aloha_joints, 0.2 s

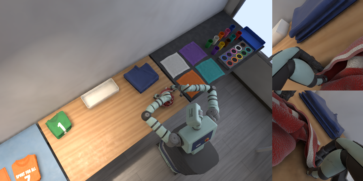R joints 73 61 -43 119 76 -85 70, 586 -126 795, 9 5 -100, 90 43 10, 13, tips 12 22 105, 18 47 106, 4 48 105. L joints 110 46 -79 104 106 -120 154, 582 73 794, -8 -5 -100, -84 -53 10, 8, tips 13 -27 105, 18 -46 106, 4 -48 106. Torso joints 80. Base. Camera 130 711 2662, 31 -24 -92, -51 -86 5
[1.915, 0.807, -1.383, 1.818, 1.849, -2.091, 2.695, 0.09, 0.013, -0.027, 0.105, 0.018, -0.046, 0.106, 0.004, -0.048, 0.106, 1.280, 1.069, -0.743, 2.081, 1.334, -1.491, 1.214, 0.16, 0.012, 0.022, 0.105, 0.018, 0.047, 0.106, 0.004, 0.048, 0.105, 0.080, 0.000, 0.000, 0.000]

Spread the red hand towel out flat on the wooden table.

[1.915, 0.805, -1.386, 1.820, 1.851, -2.092, 2.699, 0.00, 0.013, -0.034, 0.105, 0.018, -0.040, 0.105, 0.004, -0.042, 0.105, 1.274, 1.062, -0.744, 2.075, 1.318, -1.483, 1.209, 0.00, 0.012, 0.031, 0.104, 0.018, 0.041, 0.105, 0.004, 0.043, 0.105, 0.080, 0.000, 0.000, 0.000]
